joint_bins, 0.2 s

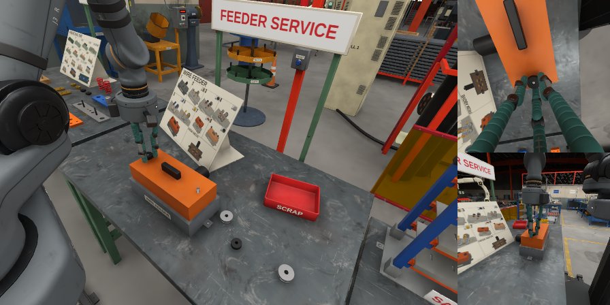R joints -46 16 29 131 -5 22 -100, 412 257 955, 0 1 -100, -82 -57 0, 28. Torso joints 846. Base. Camera 178 -286 1385, 60 53 -60, 70 -71 7

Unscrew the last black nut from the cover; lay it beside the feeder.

146 102 127 131 133 125 42 39 128 128 128 128
